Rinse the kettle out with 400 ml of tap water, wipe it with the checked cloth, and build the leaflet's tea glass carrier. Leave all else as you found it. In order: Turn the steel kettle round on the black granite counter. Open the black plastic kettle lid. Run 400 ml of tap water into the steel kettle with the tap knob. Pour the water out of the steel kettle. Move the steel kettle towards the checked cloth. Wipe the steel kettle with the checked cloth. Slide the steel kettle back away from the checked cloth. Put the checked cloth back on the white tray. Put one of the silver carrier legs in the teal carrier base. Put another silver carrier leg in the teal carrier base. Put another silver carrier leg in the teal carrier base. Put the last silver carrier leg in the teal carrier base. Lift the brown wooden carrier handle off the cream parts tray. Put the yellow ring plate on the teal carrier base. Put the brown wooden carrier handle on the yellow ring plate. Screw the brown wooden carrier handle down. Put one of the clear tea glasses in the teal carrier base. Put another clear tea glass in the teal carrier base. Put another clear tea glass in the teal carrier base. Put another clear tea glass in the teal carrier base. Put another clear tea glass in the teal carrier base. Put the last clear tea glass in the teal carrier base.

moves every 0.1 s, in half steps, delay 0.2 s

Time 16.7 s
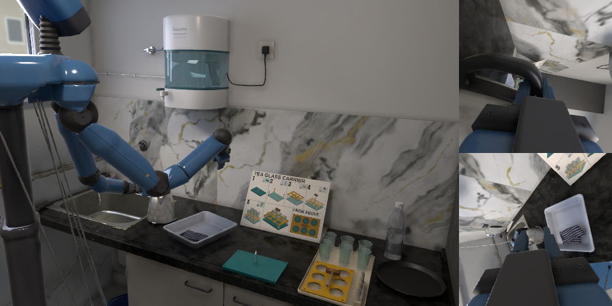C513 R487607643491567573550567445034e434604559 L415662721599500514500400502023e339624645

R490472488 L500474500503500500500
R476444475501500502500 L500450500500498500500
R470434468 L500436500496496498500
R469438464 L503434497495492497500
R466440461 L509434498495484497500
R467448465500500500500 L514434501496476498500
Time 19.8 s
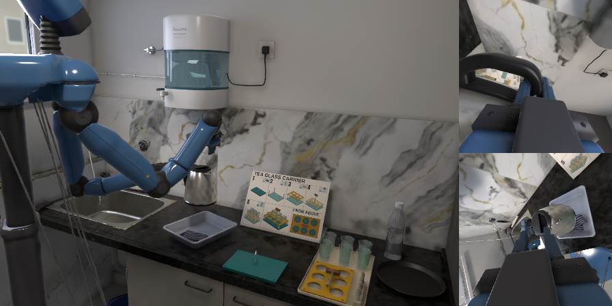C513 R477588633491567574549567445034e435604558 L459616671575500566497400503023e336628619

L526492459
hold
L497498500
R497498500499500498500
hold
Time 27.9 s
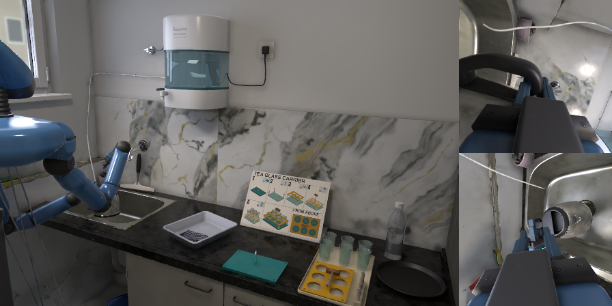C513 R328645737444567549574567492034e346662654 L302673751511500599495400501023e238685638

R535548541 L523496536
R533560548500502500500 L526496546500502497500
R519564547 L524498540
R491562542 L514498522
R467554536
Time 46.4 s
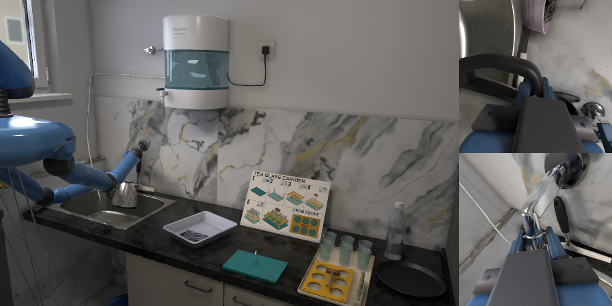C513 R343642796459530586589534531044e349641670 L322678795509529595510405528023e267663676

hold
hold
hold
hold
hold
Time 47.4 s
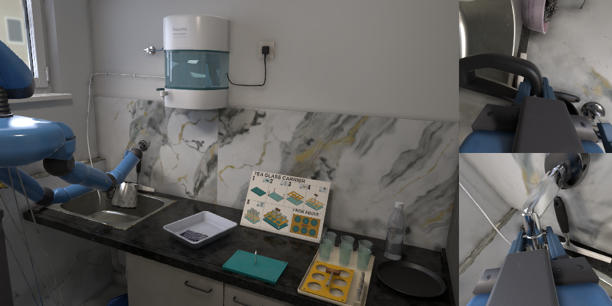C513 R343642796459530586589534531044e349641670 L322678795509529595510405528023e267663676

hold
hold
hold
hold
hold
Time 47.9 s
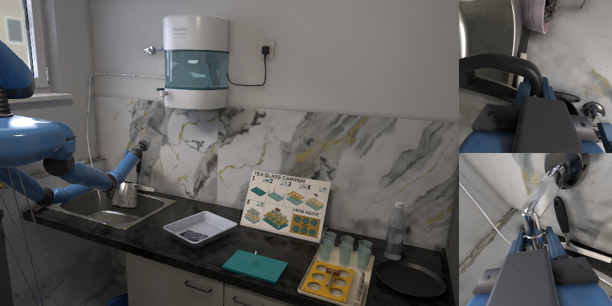C513 R343642796459530586589534531044e349641670 L322678795509529595510405528023e267663676

R506502500496516495500
R508502501492530488500
R508502501493534485500
R508502501493534485500
R508502501493534485500
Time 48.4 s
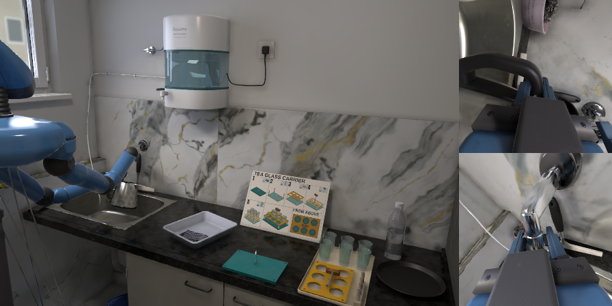C513 R344642797474536590594529516044e346644669 L322678795509529595510405528023e267663676

R508502501493536485500
R507502499493536485500
R507502499493534485500
R507502499493534485500
R506502498491534487500
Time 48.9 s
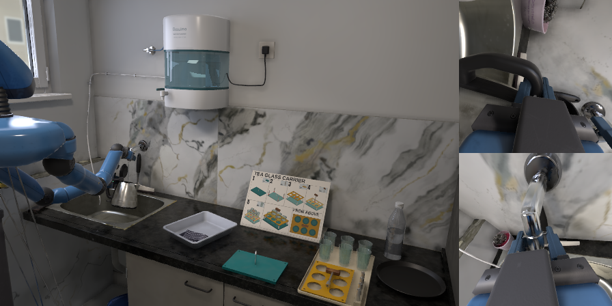C513 R346642797510544589597514482044e336646669 L322678795509529595510405528023e267663676

R506502498491534487500
R506500498494532487500
R503500497496520493500
hold
hold
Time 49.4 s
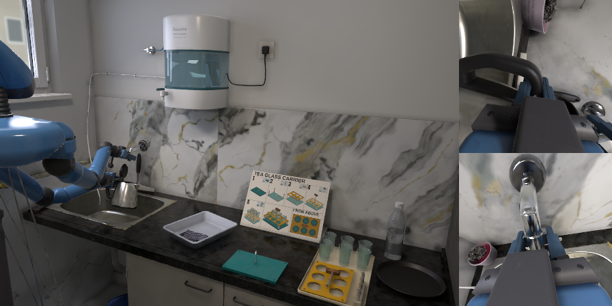C513 R348642796542546579589498454044e327639673 L322678795509529595510405528023e267663676

hold
R500500500500504500522
hold
hold
hold
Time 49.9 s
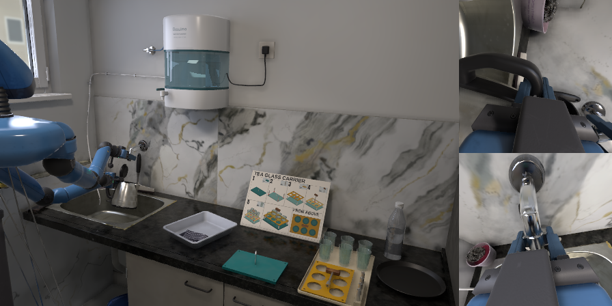C513 R348642796542545579589498454044e327639674 L323678795509529595510405528023e267663676

hold
hold
hold
hold
R499496496
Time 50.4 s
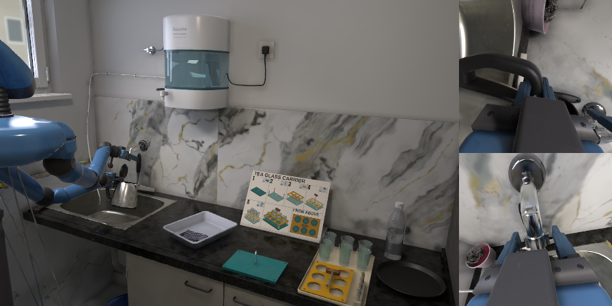C513 R348643797543546578588498452066e326638674 L322678795509529595510405528023e267663676

hold
hold
hold
hold
R499496496
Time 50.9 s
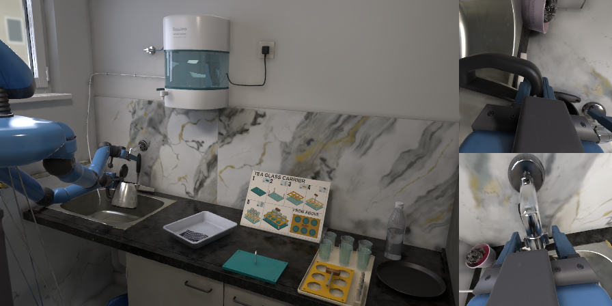C513 R348643797543546578588498452066e326638674 L322678795509529595510405528023e267663676

R499496496
R499496496
hold
hold
R488482474
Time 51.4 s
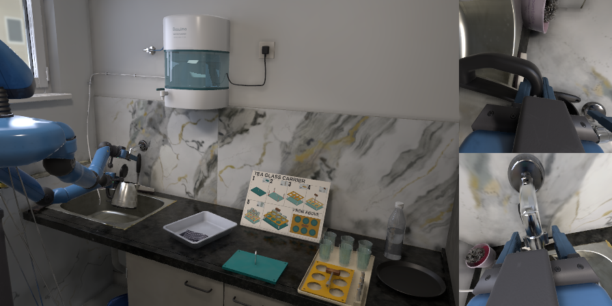C513 R348643796543546578588498452066e326638674 L322678795509529595510405528023e267663676

R474468451 L501492492
R467464444 L507488468506502495500
R469466442498500501460 L513484441512506495500
R468476435490494503460 L517484430513506494500
R466486429482486507460 L517482430515506495500
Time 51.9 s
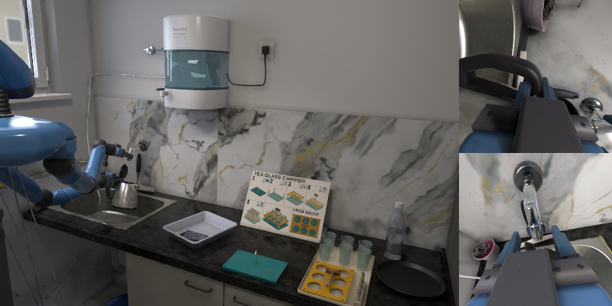C513 R342637787543546578588498452066e324645670 L324678791511525596510404524023e266665674

R466490426479482510460 L517484430515506495500
R467492425477482510460 L517486430515506495500
R467492425477482510466 L516484433516506494500
R465492425478484508500 L516484433513506494500
R465490425478484508500 L515484432513506494500
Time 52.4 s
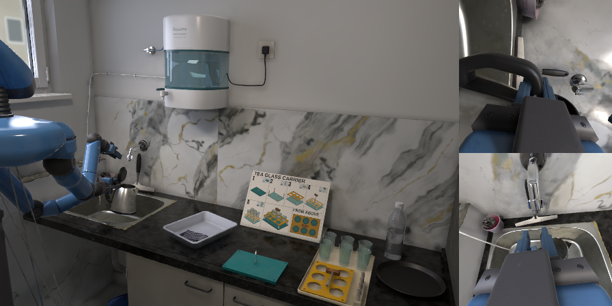C513 R334634768528562573594498465026e323651665 L328675772517511598510401509023e261675660

R469490430478484508500 L511484430515506495500
R481494456487490506500 L490488433
R493496485494496502500 L463492442
L440494473
L431494512
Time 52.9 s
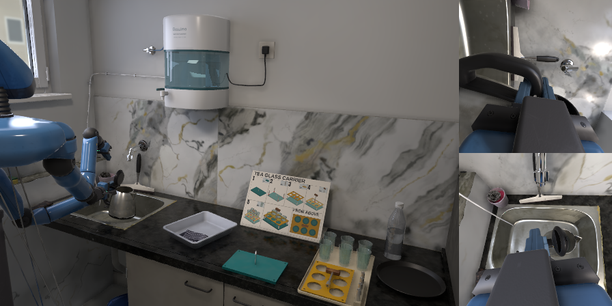C513 R327633752515574566597500478000e323652664 L329672753522501598510401499023e254680649

L452494549
R500498497 L488496566
L531496555
L560496527
L565494484
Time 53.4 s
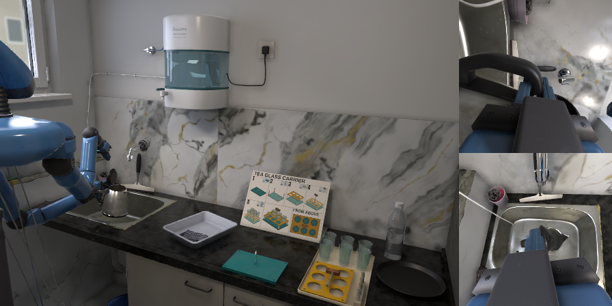C513 R326632752515575565598500478000e323651665 L319672762521500598510401497023e248682648

L548494448
L508494433
L468492438
L440492473
L431492512
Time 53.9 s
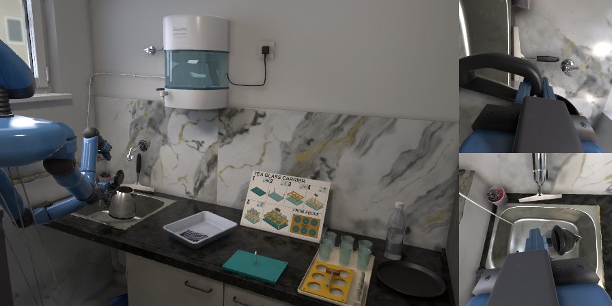C513 R327632752515575565597500478000e323651665 L329673753522502598510401499023e254680649

L454494548
L491496566
L531494555
L560496527
L564494482
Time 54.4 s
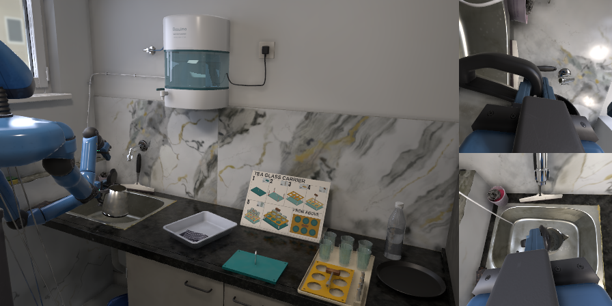C513 R326632752515575565598500478000e323651665 L319672762521500598510401497023e248682648

L547492447
L508494433
L468492438
L441494471
L433492510
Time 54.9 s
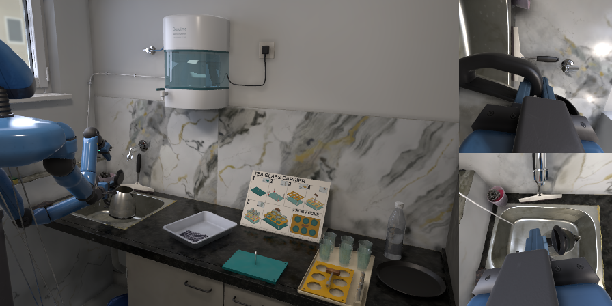C513 R327632752515575565597500478000e323651665 L329673753522502598510401499023e254680649

L454494548
L488496566
L531494555
L556494526
L537494482
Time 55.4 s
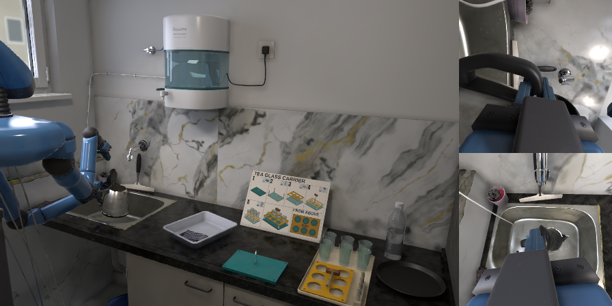C513 R326632752515575565598500478000e323651665 L319672762521500598510401497023e248682648

L501494452
L489494459
L493490485
hold
hold
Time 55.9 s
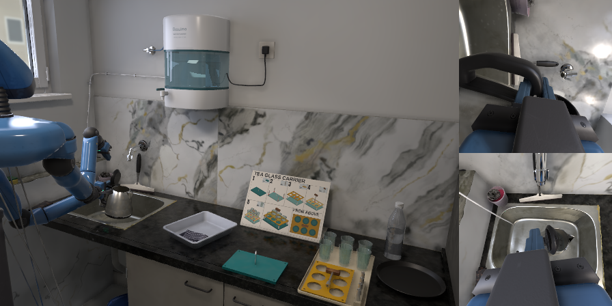C513 R326632752515575565598500478000e323651665 L324672757522501598510401499023e251681648

hold
L499492496500500494500
L489492496503500500500
L473494502505500515500
L462496508505500525500
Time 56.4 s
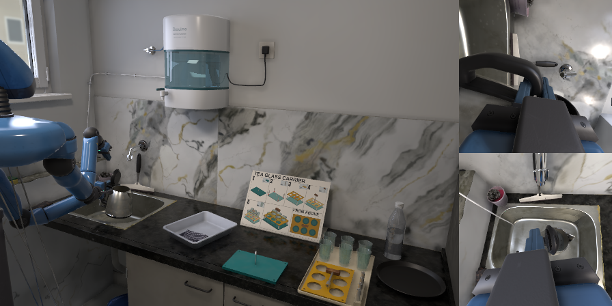C513 R327633752515575565597500478000e323651665 L324672757521500598510401498023e251681648

L459494511507500526500
L461492510508500525500
L461494507507500526500
L461494507508500528500
L461496507508500528500
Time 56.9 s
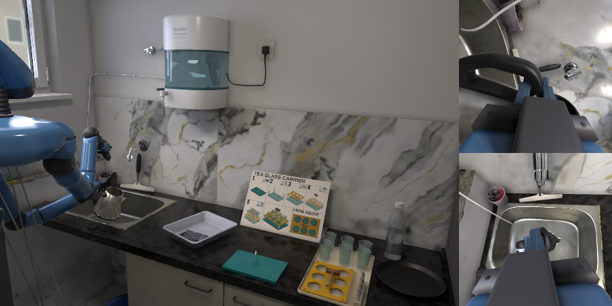C513 R326633752515575565598500478000e323651665 L314673760522500598536407492023e246683646

L460494508508500528500
L461496507507500526500
L460494508508500528500
L461494507506500529500
L479498503506500529500
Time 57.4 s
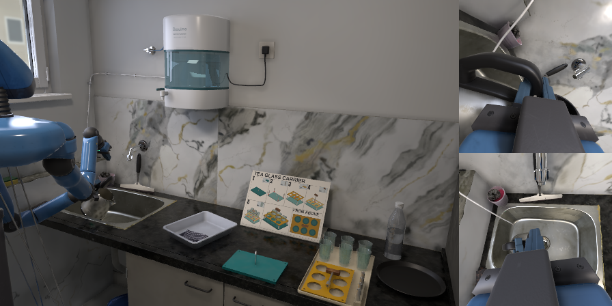C513 R326633752515575565598500478000e323651665 L303673763522500598561422486023e241684644

L507504496508500528500
L526508493507500523500
L529510491505500522500
L525508492504500520500
L520504493503500519500
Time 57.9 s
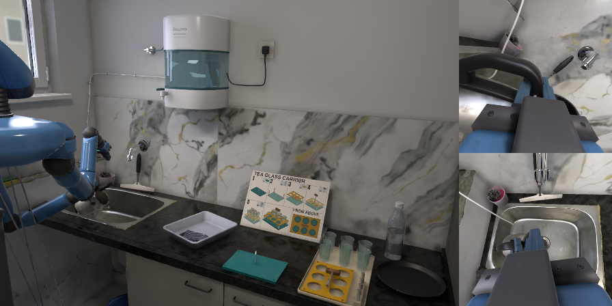C513 R326632752515575565598500478000e323651665 L302675763522499598579441482023e240684643

L516502494503500516500
L513500494503500513500
L512500495505502512500
L510500497505502512500
L507500496502500511500
